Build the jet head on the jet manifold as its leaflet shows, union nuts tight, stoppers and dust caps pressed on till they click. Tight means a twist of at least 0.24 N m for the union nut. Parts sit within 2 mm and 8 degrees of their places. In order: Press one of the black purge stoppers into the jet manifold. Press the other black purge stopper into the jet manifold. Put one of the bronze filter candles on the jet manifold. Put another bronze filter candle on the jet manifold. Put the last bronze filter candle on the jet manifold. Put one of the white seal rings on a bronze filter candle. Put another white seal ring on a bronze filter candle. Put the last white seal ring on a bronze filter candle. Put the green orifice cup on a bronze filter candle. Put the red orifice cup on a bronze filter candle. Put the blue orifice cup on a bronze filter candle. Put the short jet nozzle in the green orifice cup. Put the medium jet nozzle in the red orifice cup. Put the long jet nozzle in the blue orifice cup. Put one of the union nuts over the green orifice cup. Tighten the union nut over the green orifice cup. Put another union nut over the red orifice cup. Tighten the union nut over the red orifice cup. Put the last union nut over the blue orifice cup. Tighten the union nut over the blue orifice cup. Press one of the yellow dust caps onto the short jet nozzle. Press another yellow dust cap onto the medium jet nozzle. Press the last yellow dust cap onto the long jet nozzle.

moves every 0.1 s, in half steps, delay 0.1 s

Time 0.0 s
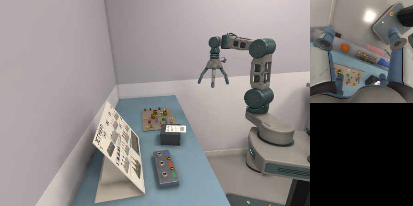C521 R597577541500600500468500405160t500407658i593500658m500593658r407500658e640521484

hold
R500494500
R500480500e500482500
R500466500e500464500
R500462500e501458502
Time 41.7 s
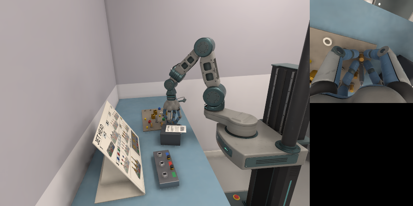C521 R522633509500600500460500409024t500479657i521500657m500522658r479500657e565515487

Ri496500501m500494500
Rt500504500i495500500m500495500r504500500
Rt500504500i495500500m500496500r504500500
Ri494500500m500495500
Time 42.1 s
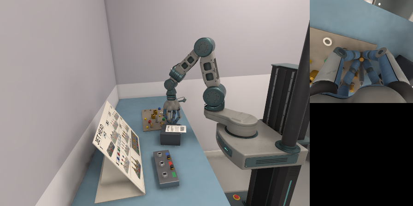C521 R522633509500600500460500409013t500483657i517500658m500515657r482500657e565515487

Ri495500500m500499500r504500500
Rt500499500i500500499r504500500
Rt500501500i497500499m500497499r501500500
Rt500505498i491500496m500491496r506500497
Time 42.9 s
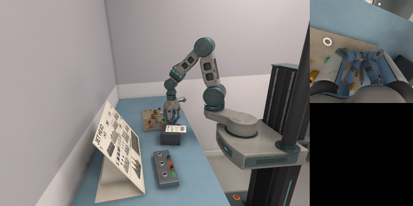C521 R522633509500600500460500409007t500486657i513500658m500512657r486500657e565515487

R500488500
R500476500
R500462497
R498452491
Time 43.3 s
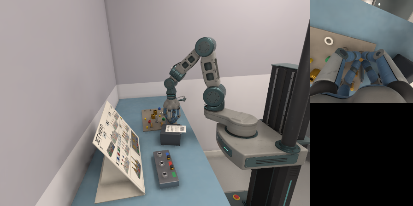C521 R522631509500600500460500409007t500486657i513500658m500512657r486500657e567514486

R494442471500502500500
R490436448t500508496i486500492m500487493r511500494
R487442424499504498500t500509496i485500492m500485492r513500493
R485456405499506498500i484500491
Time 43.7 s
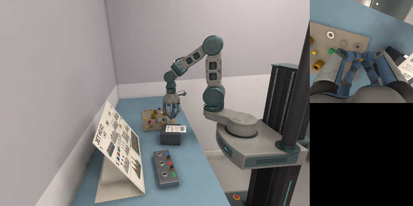C521 R521619503499600500459500409007t500486657i513500658m500512657r487500657e576513479

R484472395499506498500
R483484391499506498500t500509495
R480492391499506498500
R480496391500506500500
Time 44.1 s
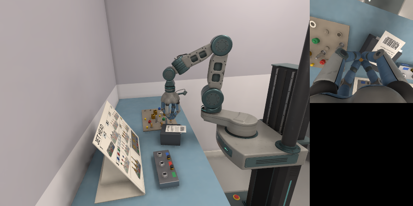C521 R517612482500600500455500411007t500486657i512500658m500512657r487500657e581513471

R483498391500506500500
R483498391499506498500
R482500389497506500500
R480500391498506501500
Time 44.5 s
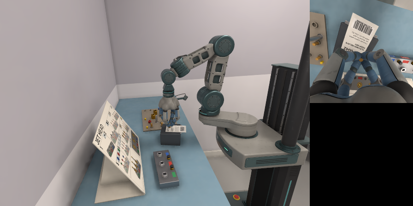C521 R514611459500600501450501413007t500486657i512500658m500512657r487500657e578513465

R483500391498506501500
R483500391499506498500
R481500392499506498500
R481500392498506501500
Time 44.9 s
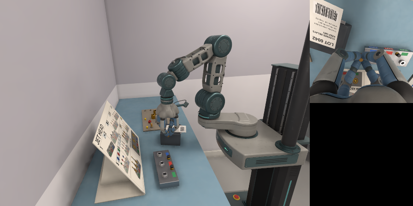C521 R510611435500600500446500416007t500486657i512500658m500512657r487500657e570513456

R481500392498506501500
R481502392498506501500
R483504394
R485506400498504501500
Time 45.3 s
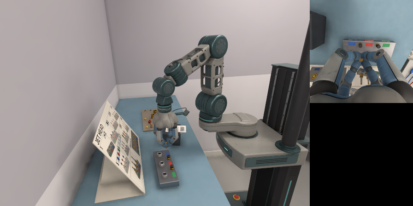C521 R506611412500600500442500418007t500486657i512500658m500512657r487500657e561513444

R488506421498504501500
R490506445498504501500r514500493
R493508461
R494510466499502498500t500506498i489500495m500489495r510500495
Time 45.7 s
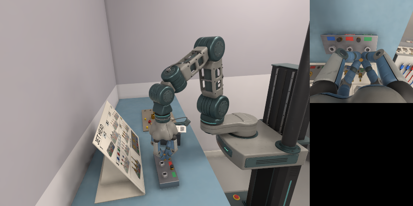C521 R503613395500600500440500420007t500486657i512500658m500512657r487500657e555514433

R496510477
R497506490
R500502497498500501500t500506497m500489494
R500500497
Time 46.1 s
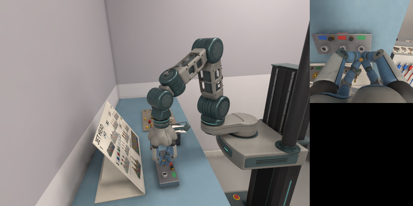C521 R502615390501600500439501421007t500486657i513500658m500512658r486500657e552515429

hold
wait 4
R501500502
hold
hold
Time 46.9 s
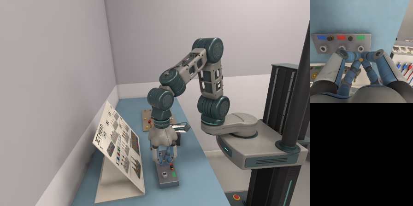C521 R502615390500600500439500421007t500486657i513500658m500512658r486500657e552515429

hold
R501518502
R501534502
R500536500
R500530500t500507496i488499493r510499494
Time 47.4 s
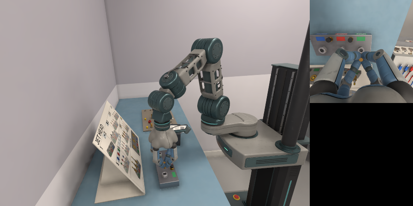C521 R503618390500600500439500421007t500486657i513500658m500512658r486500657e551515428

R501522502t500506497i489499494r510499495
R500516500
hold
R500502500
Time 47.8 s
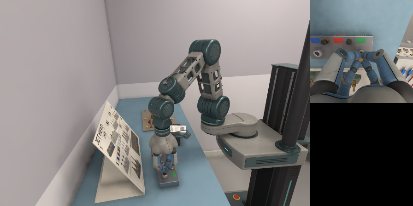C521 R503623390500600500439500421007t500486657i512500658m500512658r486500657e549516426

hold
hold
R500502500
R500504500
R500506500
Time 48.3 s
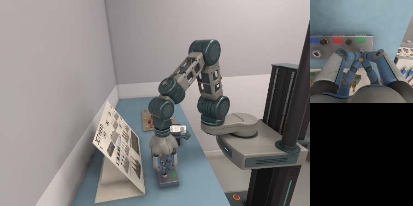C521 R503624390500600500439500421007t500486657i512500658m500512658r486500657e548516426

R500506500
R500506500
R500506500
R500504500
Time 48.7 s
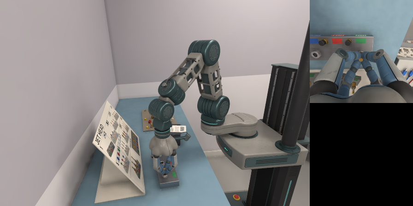C521 R503625390500600500439500421007t500486657i512500658m500512658r486500657e548517426

hold
hold
R500504500
R500508500
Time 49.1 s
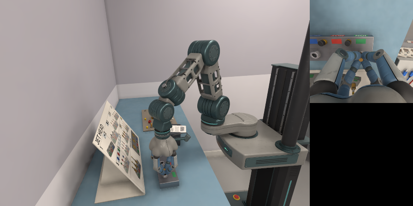C521 R503626390500600500439500421007t500486657i512500658m500512658r486500657e547517425

R500508500
R500508500i489499494r510499494
Ri489499494r510499494
Ri489499494r510499494
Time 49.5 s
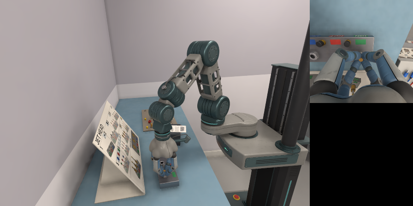C521 R503628390500600500439500421007t500486657i512500658m500512658r486500657e547517425

Rt500507497i489499494m499489494r511499494
Rt500506497i489499494r510499495
Ri489499494r510499495
Rt500503498i495499497m500495497r505499497
Rt500501500i500500501m500500501r500500499
Rt500498500i502500500m500502500r498500500
Rt500496500i504500500m500504500r496500500
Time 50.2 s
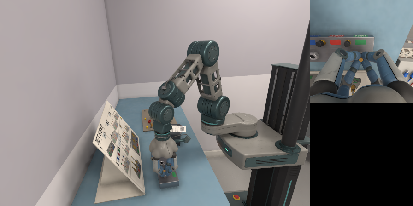C521 R503628390500600500439500421009t500485657i513500658m500513658r485500656e547517425

Rt500493500i509500499m500509499r493500500
Rt500493500r493500500
Rt500496501i505500500m500506500r497500501
Rt500499500i502500500m500502500r499500501
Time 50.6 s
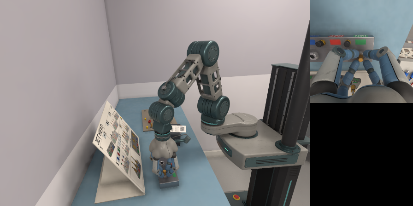C521 R503628389500600500439500421023t500478657i521500658m500521657r479500657e547517425

hold
hold
R501488502
R500474503
R499460508
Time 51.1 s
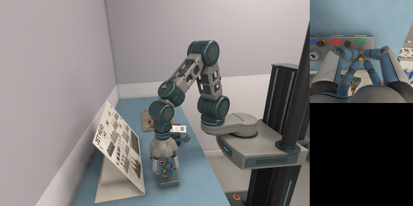C521 R503626390500600500439500421024t500478657i522500658m500522658r478500657e547517425

R497452518
R494452545500498500500
R490458574
R487468598500496500500
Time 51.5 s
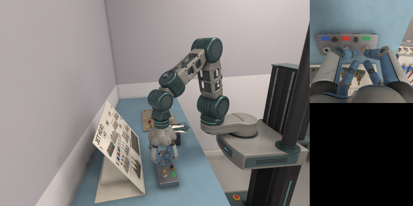C521 R502616396500600499440499420024t500478657i522500658m500522658r478500657e552515431

R485480608
R484488611502496499500
R486494612502496499500
R486496612500496500500
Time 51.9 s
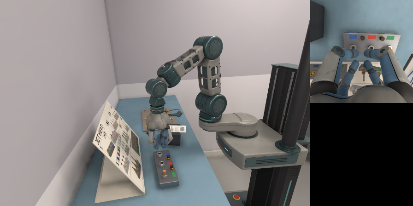C521 R498612419500600499442500418024t500478657i522500658m500522658r478500657e556513444

R486498612500496500500
R486500612503496500500
R486502612503496500500
R486500612500496500500
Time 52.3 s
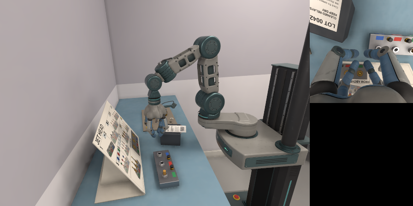C521 R495612443500600500445500417024t500478657i522500658m500522658r478500657e558513454

R486500612500496500500
R486500612501496502500
R484500611503496500500
R484500611502496499500
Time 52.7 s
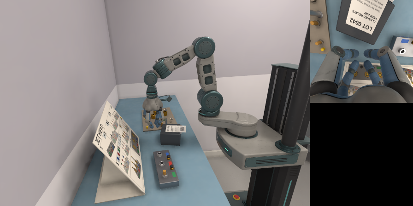C521 R492612467500600499448499415024t500478657i522500658m500522658r478500657e557514463

R486502612500496500500
R486504610501496502500
R488506605501496502500
R489510591
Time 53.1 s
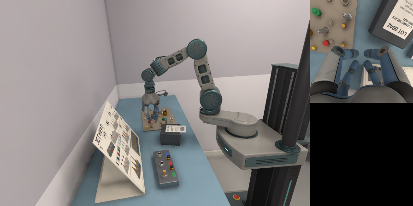C521 R489613490500600499451500413024t500478657i522500658m500522658r478500657e552516473

R490512574501498502500
R493512551
R496512530
R498508513
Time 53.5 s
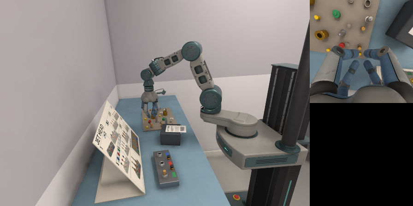C521 R487615505500600499452500412024t500478657i522500658m500522658r478500657e548518481

hold
R500500500
hold
hold
R499520498
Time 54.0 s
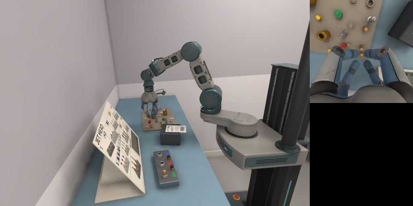C521 R487616506500600500452500412024t500478657i522500658m500522658r478500657e547519482

R499540498
R499554498
R500556500
R502550499
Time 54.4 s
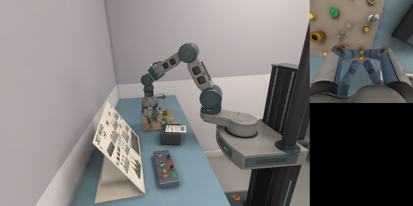C521 R487625505500600500452500412024t500478657i522500658m500522658r478500657e544520483

R500538500
R500526500
R502516499
R502508499
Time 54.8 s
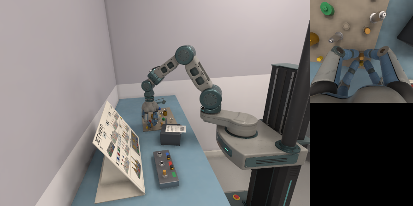C521 R487632505500600500452500412024t500478657i522500658m500522658r478500657e540523484

R500502500
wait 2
Rt500504500i495500500m500495500r505500500
hold
Rt500504500i494500500m500495500r505500500
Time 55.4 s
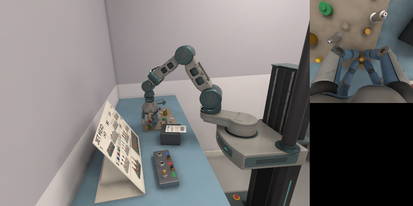C521 R487633505500600500452500412023t500479657i521500658m500521658r479500657e540523485

Rt500505500i494500500m500495500r505500500
Ri494500500m500495500r505500500
Rt500505500i494500500m500495500r505500500
Rt500505500i499500500m500495500r501500500
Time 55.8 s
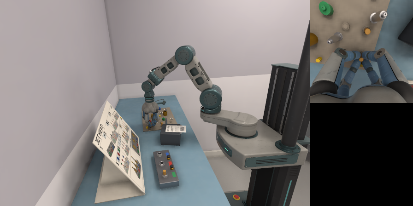C521 R487633505500600500452500412011t500485657i514500658m500515658r485500658e540523485

Rt500502499i495500497m500496498r504500498
R500502500t500505497i489500494m500491495r510500495
Rt500508494i483500490m500485490r516500491
Rt500509495m500485491r516500491
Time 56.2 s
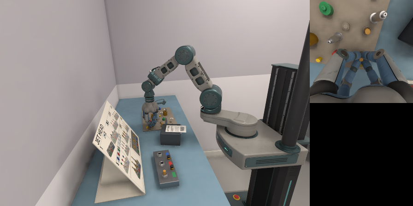C521 R487633505500600500452500412008t500486658i513500658m500513658r486500658e540523485

hold
hold
R500488500
R500474500
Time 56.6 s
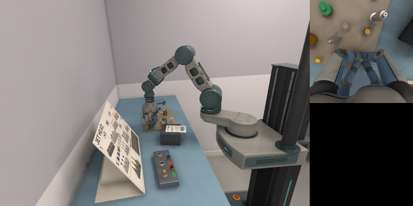C521 R487633505500600500452500412007t500487657i512500657m500512657r487500657e540523485

R502460499
R501452492
R504440470
R507434444500502500500
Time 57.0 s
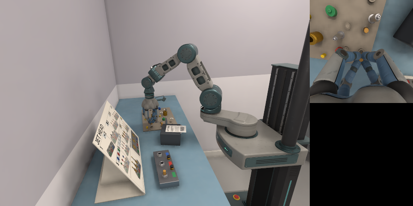C521 R487626505500600500452500412007t500487657i512500657m500512657r487500657e543521483

R512444419500504500500
R513458402499504498500
R513472392499504498500
R513482389499506498500
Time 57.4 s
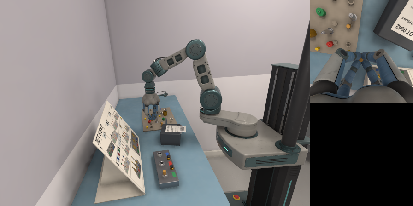C521 R489614489499600500450500413006t500487657i512500657m500512657r487500657e552516473

R516492389e521492461
R516496389499504498500e517494464
R514498390499504498500
R514500388500506500500
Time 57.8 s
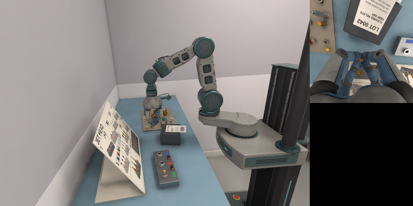C521 R492611466500600500447500415006t500487657i512500657m500512657r487500657e557514464

R514500388
R516500389499504498500
R516500389499504498500
R514502388499506498500
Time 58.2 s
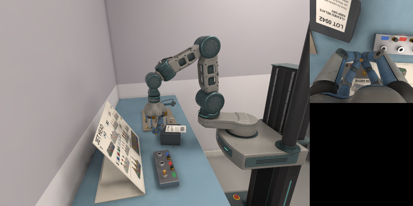C521 R496611442500600500444500417006t500487657i512500657m500513657r487500657e559513455

R514504390
R513506399498504501500
R510506420498504501500
R509506443
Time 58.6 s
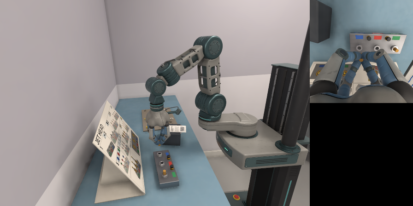C521 R499612419500600500441500419006t500487657i512500657m500513657r487500657e557513445

R505508456
R504512465500502500500
R503510476
R501506489
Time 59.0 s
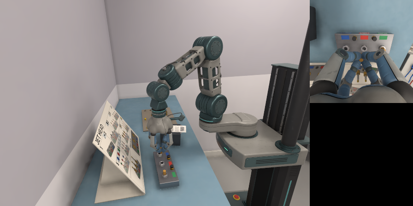C521 R500614408500600500439500420006t500487657i512500657m500513657r487500657e555514440

R500502497
hold
R502500499
hold
R500500500
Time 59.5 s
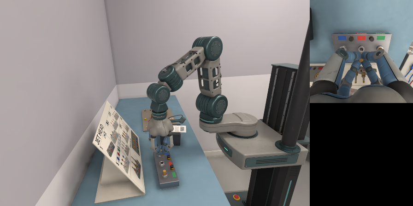C521 R501615407500600500439500421006t500487657i512500657m500513657r487500657e555514439

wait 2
R500516500
R500534500
R500538500
R500530500
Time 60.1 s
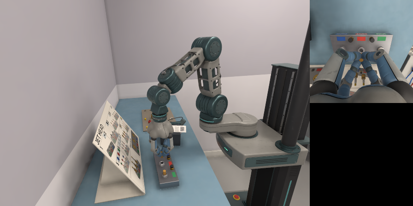C521 R501618407500600500439500421006t500487657i512500657m500513657r487500657e553514438

R500522500
R500516500
R500508500
hold
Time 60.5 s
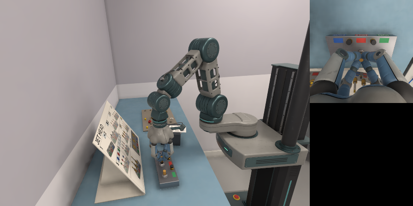C521 R500624407500600500439500421006t500487657i512500657m500513657r487500657e550515436

hold
R498502501
R498504501
R500506500
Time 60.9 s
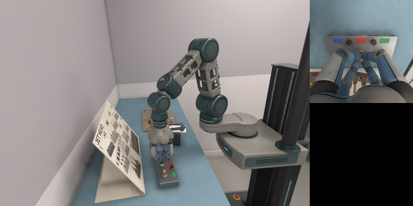C521 R500624407500600500439500421006t500487657i512500657m500513657r487500657e550515436

R500508500
R500508500
R500506500
hold
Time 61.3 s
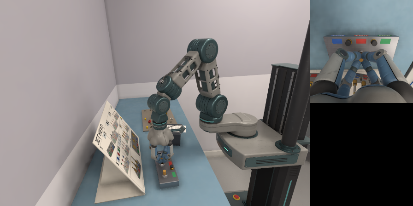C521 R500626407500600500439500421006t500487657i512500657m500513657r487500657e549515435

hold
hold
R500504500
R500508500
R500510500
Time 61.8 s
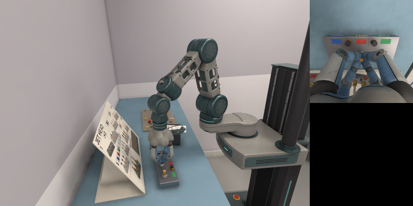C521 R500627407500600500439500421006t500487657i512500657m500513657r487500657e548515435

R501508502
hold
R500502500
hold
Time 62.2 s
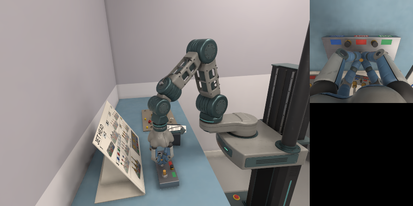C521 R500628407500600500439500421006t500487657i512500657m500512657r487500657e548516435

hold
Rt500506497i489500494m500489494r512500493
Rt500502499i496500498m500496498r504500498
Rt500499500i501500500m500501500r499500500
Rt500497500i503500500m500503500r497500500
Rt500495500i505500500m500505500r495500500
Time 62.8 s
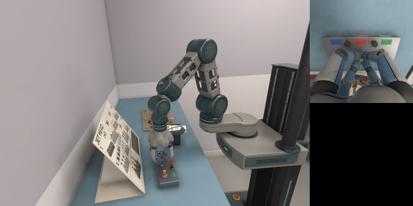C521 R500628407500600500439500421009t500486657i514500658m500514657r486500658e548516435

Rt500492500i509500500m500508500r492500500
Rt500494501i507500500r494500500
Rt500497501i504500500m500504500
Rr499500500
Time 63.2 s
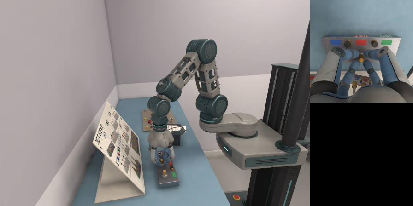C521 R500628407500600500439500421023t500478657i521500658m500521657r479500657e548516434

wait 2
R500488500
R501476502
R501462504
R501452510
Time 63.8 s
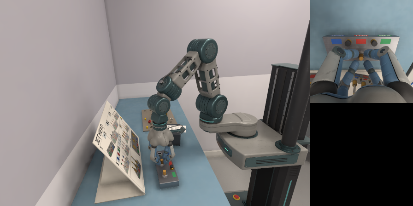C521 R500626407500600500439500421024t500478658i522500658m500521657r478500657e549515435

R502450536499504498500
R502456564499508498500
R503468590500512500500
R503478602500514500500
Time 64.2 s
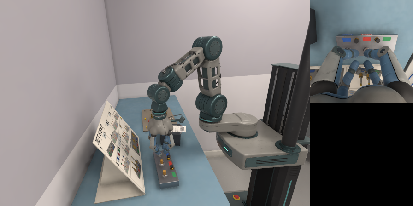C521 R501616414500600499437499422024t500478658i522500658m500521657r478500657e556513442

R504488610502514499500
R504492612502514499500
R506496611502514499500
R506498611500514500500
